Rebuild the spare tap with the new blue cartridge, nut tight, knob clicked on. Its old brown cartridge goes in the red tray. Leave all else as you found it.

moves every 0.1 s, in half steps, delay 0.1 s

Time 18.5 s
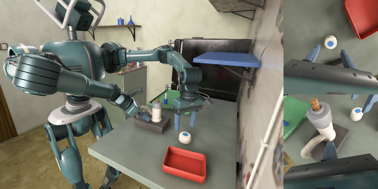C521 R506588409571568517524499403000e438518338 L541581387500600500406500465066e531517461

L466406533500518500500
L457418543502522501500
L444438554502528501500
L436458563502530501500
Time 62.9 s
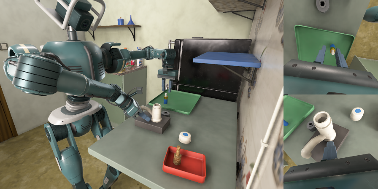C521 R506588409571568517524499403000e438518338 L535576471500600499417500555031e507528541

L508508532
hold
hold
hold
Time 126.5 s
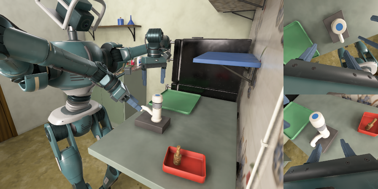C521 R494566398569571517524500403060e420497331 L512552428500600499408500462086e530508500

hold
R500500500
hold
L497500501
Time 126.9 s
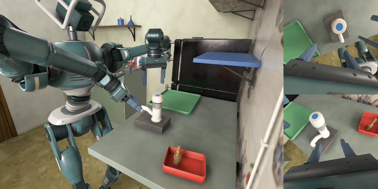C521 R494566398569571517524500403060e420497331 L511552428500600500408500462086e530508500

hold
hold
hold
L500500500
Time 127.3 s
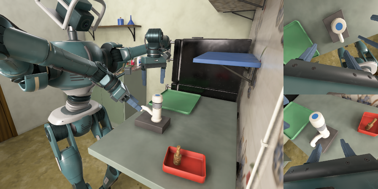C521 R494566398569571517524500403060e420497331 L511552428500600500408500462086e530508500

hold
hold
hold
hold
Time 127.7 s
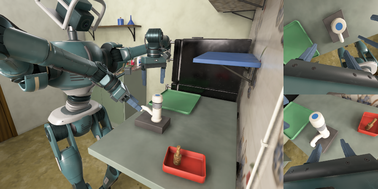C521 R494566398569571517524500403060e420497331 L511552428500600500408500462086e530508500

hold
hold
hold
hold
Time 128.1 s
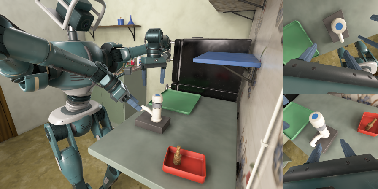C521 R494566398569571517524500403060e420497331 L511552428500600500408500462086e530508500

hold
hold
hold
hold
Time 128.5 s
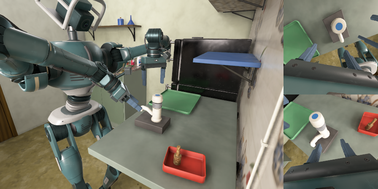C521 R494566398569571517524500403060e420497331 L511552428500600500408500462086e530508500

done
